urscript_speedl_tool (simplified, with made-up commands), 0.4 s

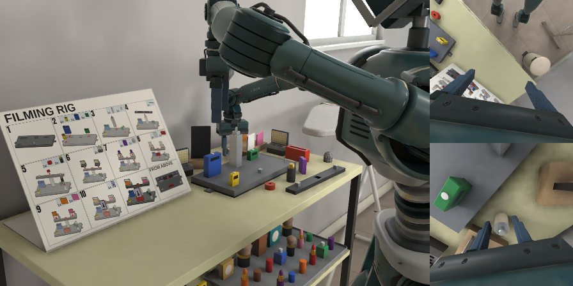R 69 506 1566, 0 100 0, -96 0 -28, 45. L 15 211 946, 0 100 0, -14 0 -99, 110. Base. Camera 534, 0 29 96, 100 -1 0

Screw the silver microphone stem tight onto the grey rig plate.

right: speedl(in_tool([0.000, 0.000, 0.001, 0.00, 0.00, 0.00]), a=5)
right: rq_move(211)
left: speedl(in_tool([0.000, 0.000, 0.000, 0.00, 0.00, 0.00]), a=5)
left: rq_move(0)
set_base([0.000, 0.000, 0.000])
